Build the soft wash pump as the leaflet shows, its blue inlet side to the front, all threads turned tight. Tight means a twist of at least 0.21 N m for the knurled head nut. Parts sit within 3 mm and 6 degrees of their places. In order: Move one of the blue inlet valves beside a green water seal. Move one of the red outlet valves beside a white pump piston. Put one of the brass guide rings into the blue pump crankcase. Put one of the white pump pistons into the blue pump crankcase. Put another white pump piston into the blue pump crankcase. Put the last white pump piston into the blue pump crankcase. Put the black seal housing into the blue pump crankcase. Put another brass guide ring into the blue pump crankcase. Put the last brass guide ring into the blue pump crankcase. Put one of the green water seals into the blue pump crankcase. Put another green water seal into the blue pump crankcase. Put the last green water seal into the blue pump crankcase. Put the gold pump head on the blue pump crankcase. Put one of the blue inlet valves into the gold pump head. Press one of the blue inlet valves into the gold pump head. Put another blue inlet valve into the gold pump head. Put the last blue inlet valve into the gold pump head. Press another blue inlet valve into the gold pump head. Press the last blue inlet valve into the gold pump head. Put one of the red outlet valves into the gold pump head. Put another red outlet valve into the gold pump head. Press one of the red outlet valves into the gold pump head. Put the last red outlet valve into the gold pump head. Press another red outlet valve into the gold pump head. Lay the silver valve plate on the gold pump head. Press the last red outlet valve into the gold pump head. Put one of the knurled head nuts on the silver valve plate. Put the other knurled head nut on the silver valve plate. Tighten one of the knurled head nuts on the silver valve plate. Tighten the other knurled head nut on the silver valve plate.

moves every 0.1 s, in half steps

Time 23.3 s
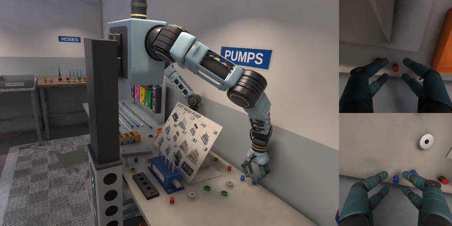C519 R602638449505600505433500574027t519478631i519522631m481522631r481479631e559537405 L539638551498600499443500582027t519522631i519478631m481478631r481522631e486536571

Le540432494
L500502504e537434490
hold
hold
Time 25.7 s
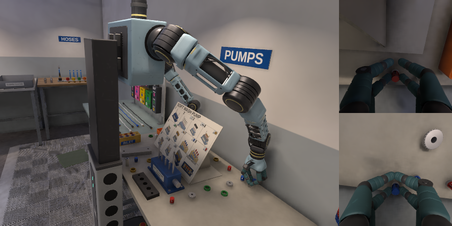C519 R602646449505600504436500577000t519493628i519504626m481514630r481486630e558543410 L539647551498600499450500586003t519511629i519491629m481485631r481515631e489541565

R502474501t500493504i500510505m500500501r500500501 L499492502t500502501i500497501m500501500r500499500
R501470503i500511505 L501482503
R500468500 L500474500
R499478502t500497501m500498500 L501470503m500502500r500498500
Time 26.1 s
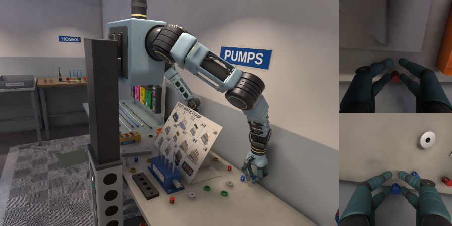C519 R602641449505600504436500577011t519486631i519513631m481516632r481484632e559539407 L539643551498600499450500586010t519514631i519488630m481484631r481516631e489538567

Rt500499500i500502501r500502500 L500470500
Rm500497499r500503499 L499478502i500499501m500503500r500497500
L499490502
Rm500497499 Lr500497499
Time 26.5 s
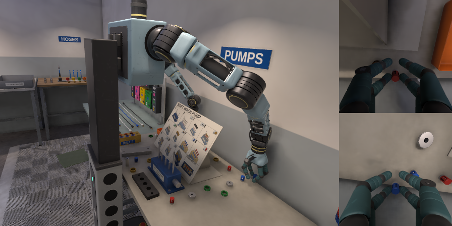C519 R602640450505600504436500577013t519486631i519515632m481516632r481484632e559538406 L539640551498600499450500586011t519514631i519486631m481484632r481516632e488535570

Rm500496499r500504499 Lm500504499r500496499
R500502500
Lm500504498r500496498
R494498494 L498496508500506500500
R483494482500498500500m500496498r500505498 L492486523501516498500m500505498
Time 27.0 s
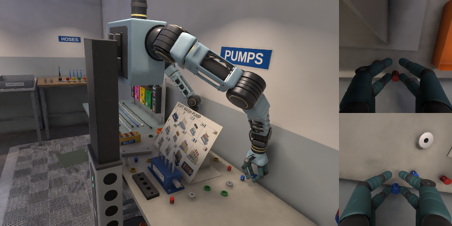C519 R602640449505600505436500577013t519486631i519515632m481515632r481485632e559538406 L539639551498600499450500587012t519514631i519486631m481485632r481515632e488535570

R466484462500494500500m500495498 L483474541501524498500r500495498
R445474441500490500500 L473466558499528497500m500505498e458452562
R428470423500488500500r500505498 L468464564499526497500e447454565
R416472412500486500500 L463468564501522498500e445458561
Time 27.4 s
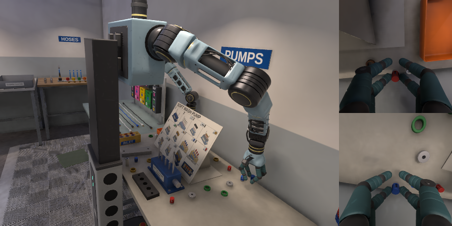C519 R595636441505600505432500574013t519486631i519515632m481515631r481485631e557533395 L536634559499600500463500593012t519514631i519486631m481485631r481515631e483530577

R409484406500486500500m500494498 L459472560501516498500m500505498e448458554
R410504405499486502500 L453478554500510500500m500506498
R415524409499488502500r500506498 L441478555500508500500r500494498
R422538417501488503500 L425480560500508500500e414462554
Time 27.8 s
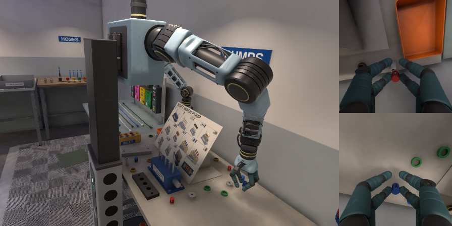C519 R580635425505600505427500568013t519486631i519515632m481515631r481485631e550527381 L528629569500600500470500596012t519514631i519486631m481485631r481515631e475526585

R435542431 L408482553500508500500e398462555
R450538449500492500500m500493498 L393486536e390466548
R466536466 L383494508e382478539
R481536481 L375500483m500507498r500493498
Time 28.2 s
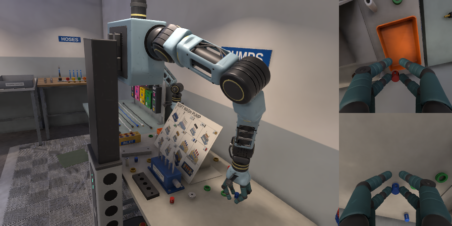C519 R571641416504600505424500565013t519486631i519515632m481515631r481485631e547526378 L512626575501600500474500597012t519514631i519486631m481485631r481515631e458523592

R491536491 L374504460499498502500
R497534496m500493497r500507497 L378506444499494502500e390492511
R500526500 L383508431499492502500
R500518500 L385508423499490502500e402502497
